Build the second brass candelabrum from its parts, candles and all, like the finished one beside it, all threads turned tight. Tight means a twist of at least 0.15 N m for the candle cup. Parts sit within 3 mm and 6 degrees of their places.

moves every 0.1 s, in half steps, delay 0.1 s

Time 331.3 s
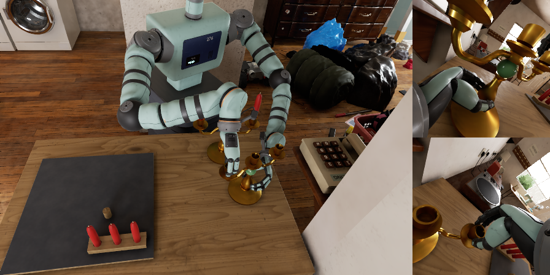C545 R528652371500600500503500400027t506518604i521556605m504559605e456629398 L551686383415526454452499588031t513485605i518442605m504440605e589649491

Rt505495501i497510500m500506500
Ri497504500
Rt502500500i498500500
Ri499499500m499500500
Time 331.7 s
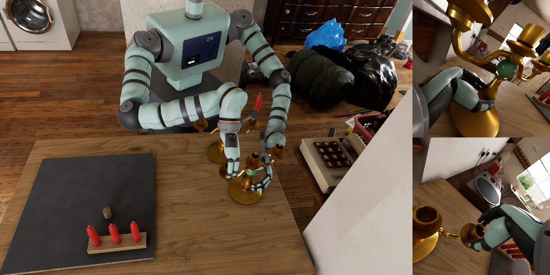C545 R528652371500600500503500400042t512512604i518567605m504566605e456629398 L551686383415526454452499588031t513485605i518442605m504440605e589649491

hold
Rt501500500
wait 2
R499496502500490500500t500502500i500499500m500499500
R499496502500480500500t501508499i500495499m500497499
R499496502500472500500t500503500i500498500m500499500
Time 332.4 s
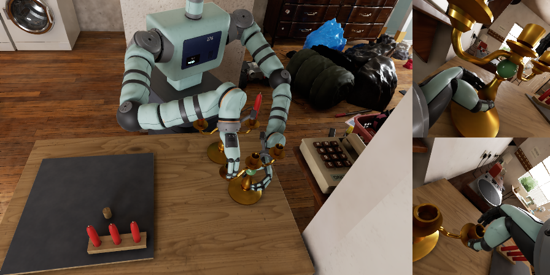C545 R528652371500600500508500400040t513513604i518566605m503566605e455629398 L551686383415526454452499588031t513485605i518442605m504440605e589649491

R499498504500468500500t501509499i500494499m500496499
R499498504500464500500t500498501i500501501m500500501
R499498504500464500500
R499498502500464500500
